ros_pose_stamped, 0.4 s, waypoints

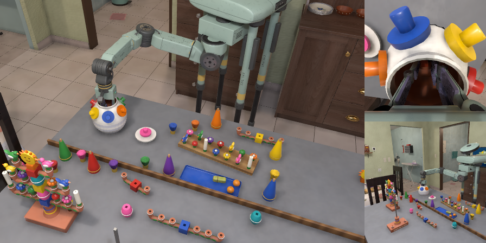R 743 -221 86, 0 1 -100, 50 -87 0, 27. Base. Camera 1468 773 1085, -60 -45 -66, -63 78 3
pose: {position: {x: 0.7431, y: -0.2213, z: 0.0863}, orientation: {x: -0.966, y: -0.259, z: -0.003, w: 0.003}}
gripper: {position: 0.0268}
base: {forward: 0.0000, left: 0.0000, turn_left: 0.000}

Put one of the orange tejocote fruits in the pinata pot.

pose: {position: {x: 0.7429, y: -0.2218, z: 0.1676}, orientation: {x: -0.966, y: -0.259, z: -0.002, w: 0.004}}
base: {forward: -0.0002, left: 0.0000, turn_left: 0.000}
